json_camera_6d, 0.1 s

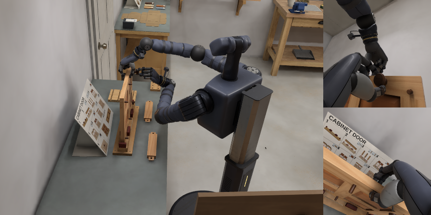R -199 -184 1859, -5 83 56, -100 -5 -1, 18, tips 15 29 124, 24 62 125, 6 61 125, -10 43 56, -22 41 51. L -139 -213 1928, -100 -6 -1, -3 43 90, 16, tips 16 -25 124, 15 -67 125, 7 -45 63, -10 -43 56, -22 -42 51. Base. Camera 1268, 5 -82 -56
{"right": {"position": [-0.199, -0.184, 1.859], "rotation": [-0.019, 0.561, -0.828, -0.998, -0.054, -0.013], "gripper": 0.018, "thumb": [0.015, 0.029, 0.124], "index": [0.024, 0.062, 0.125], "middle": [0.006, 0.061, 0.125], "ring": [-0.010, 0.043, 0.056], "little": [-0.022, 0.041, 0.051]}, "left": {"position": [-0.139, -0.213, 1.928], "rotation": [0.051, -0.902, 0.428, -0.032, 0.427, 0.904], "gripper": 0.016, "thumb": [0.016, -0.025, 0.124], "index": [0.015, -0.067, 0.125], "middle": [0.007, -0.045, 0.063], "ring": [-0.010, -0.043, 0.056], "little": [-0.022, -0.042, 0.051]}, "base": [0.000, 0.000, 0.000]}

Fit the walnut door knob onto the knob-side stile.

{"right": {"position": [-0.199, -0.184, 1.859], "rotation": [-0.019, 0.561, -0.828, -0.999, -0.053, -0.013], "gripper": 0.003, "thumb": [0.016, 0.040, 0.121], "index": [0.023, 0.056, 0.123], "middle": [0.006, 0.055, 0.122], "ring": [-0.010, 0.042, 0.056], "little": [-0.021, 0.041, 0.051]}, "left": {"position": [-0.143, -0.211, 1.929], "rotation": [0.056, -0.903, 0.426, -0.058, 0.423, 0.904], "gripper": 0.000, "thumb": [0.016, -0.037, 0.121], "index": [0.017, -0.056, 0.123], "middle": [0.007, -0.045, 0.062], "ring": [-0.010, -0.043, 0.056], "little": [-0.021, -0.042, 0.052]}, "base": [0.000, 0.000, 0.000]}
